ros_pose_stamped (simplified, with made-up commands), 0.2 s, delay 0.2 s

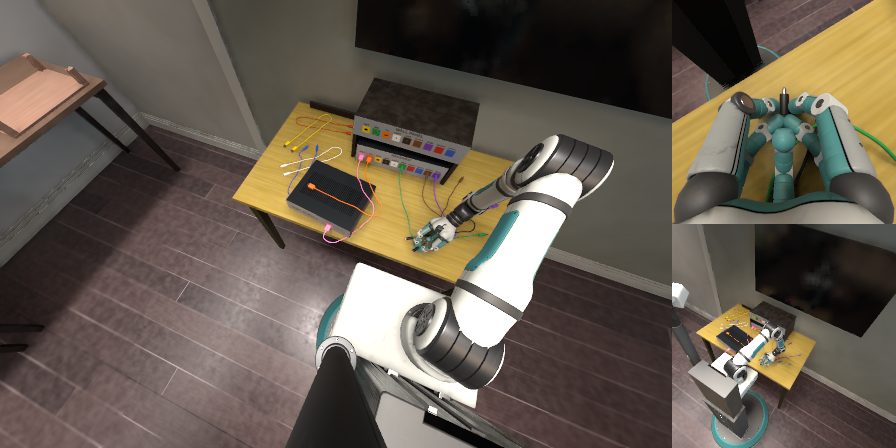R 407 3 773, -59 41 -69, 80 16 -58, 17, tips 0 -22 147, 21 -7 146, 5 4 142, 12 -17 93, -5 -4 143. Base. Camera -1 209 1637, 39 16 -91, 37 -93 0
pose: {position: {x: 0.4069, y: 0.0027, z: 0.7728}, orientation: {x: -0.645, y: -0.656, z: 0.066, w: 0.386}}
gripper: {position: 0.0171}
thumb: {thumb_x: 0.0000, thumb_y: -0.0222, thumb_z: 0.1468}
index: {index_x: 0.0210, index_y: -0.0066, index_z: 0.1465}
middle: {middle_x: 0.0050, middle_y: 0.0041, middle_z: 0.1425}
ring: {ring_x: 0.0122, ring_y: -0.0170, ring_z: 0.0931}
little: {little_x: -0.0052, little_y: -0.0035, little_z: 0.1426}
base: {forward: 0.0000, left: 0.0000, turn_left: 0.000}

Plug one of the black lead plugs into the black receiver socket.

pose: {position: {x: 0.4070, y: 0.0027, z: 0.7726}, orientation: {x: -0.645, y: -0.656, z: 0.066, w: 0.386}}
gripper: {position: 0.0209}
index: {index_x: 0.0211, index_y: -0.0066, index_z: 0.1464}
middle: {middle_x: 0.0099, middle_y: 0.0112, middle_z: 0.1435}
ring: {ring_x: 0.0120, ring_y: -0.0167, ring_z: 0.0936}
little: {little_x: -0.0132, little_y: -0.0055, little_z: 0.1437}
